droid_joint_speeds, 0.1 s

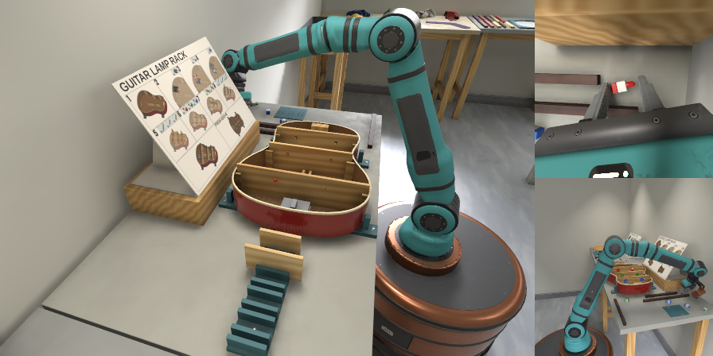R joints 29 20 89 22 82 60, 753 -292 5, 4 40 -91, 100 -8 0, 45. Camera 636 788 549, 0 -80 -60, -100 1 -2

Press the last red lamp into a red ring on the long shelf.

[0.01, 0.00, -0.02, 0.00, 0.02, 0.00, 0.59]
